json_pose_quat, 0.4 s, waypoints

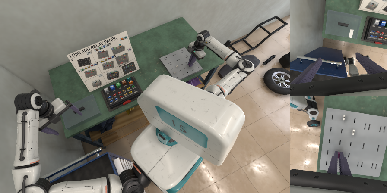R 320 -584 881, 3 9 -99, 95 -32 0, 8. L 468 283 1116, 0 0 -100, 0 -100 0, 128. Base. Camera 25 133 1822, 34 -27 -90, -71 -70 -5
{"right": {"position": [0.320, -0.584, 0.881], "rotation": [0.028, -0.811, -0.583, -0.041], "gripper": 0.008}, "left": {"position": [0.468, 0.283, 1.116], "rotation": [0.000, 1.000, 0.000, 0.000], "gripper": 0.128}, "base": [0.000, 0.000, 0.000]}

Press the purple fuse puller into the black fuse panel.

{"right": {"position": [0.325, -0.567, 0.917], "gripper": 0.000}}
